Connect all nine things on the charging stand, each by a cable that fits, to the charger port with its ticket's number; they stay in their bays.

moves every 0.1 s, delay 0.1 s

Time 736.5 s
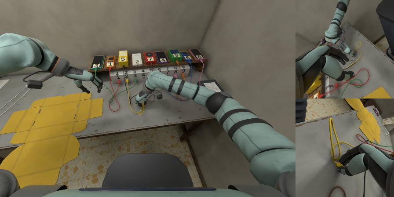C554 R491631332511599502403512478010t512528605i520550605m505551606e570581301 L441580317501600500404500473030t512482604i520440605m505439605e370536258 E500548

R502502499499500508500t501504499i499500500
Ri499499500
hold
hold
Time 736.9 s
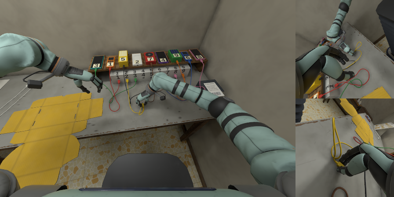C554 R491631332501600500402501478010t513528605i520550605m505551605e572585298 L441580317500600500404500473030t512482604i520440605m505439605e370536258 E500548

Rt501507498i499497499m500497499
Rt501513496i499494498m500495498
Rt502518494i499492497m499492497
Rt502517494
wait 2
Rt501508498i499496499m500496499
Rt500499500i499500500m501500500
Ri500501500m500501500
Rt500498500i500502500m500502500
Ri500502500m500502500
Ri500502500m500502500
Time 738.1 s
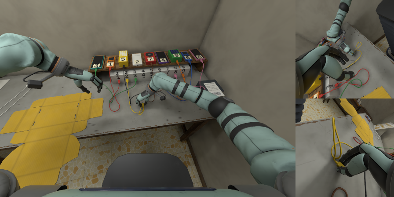C554 R491632332501600500402501478011t513527604i520551605m505551605e573585298 L441580317501600500404500473030t512482604i520440605m505439605e371536258 E500548

Rt500498500
hold
Ri501502500
hold
Rt500498500
hold
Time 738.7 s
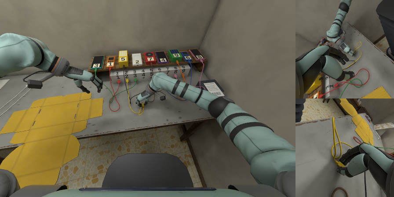C554 R491632332501600500402501478013t513527604i520552605m505553605e573585298 L441580317501600500404500473030t512482604i520440605m505439605e371536258 E500548

R502499498
R502499497t500498501i500501501m499501500
R501499497m500501500
R501500497t501504499i499499500m500498499
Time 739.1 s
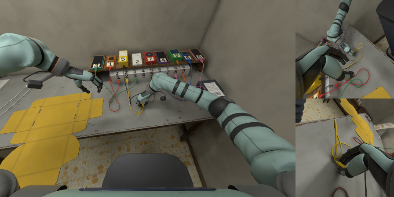C554 R491632332500600500402501478015t512525604i521553605m505553605e573585298 L441580317501600500404500473030t512482604i520440605m505439605e371536258 E500548

Rt501510498i499496499m501495499
R502500498499500500500
Rt501506498
Rt500502500
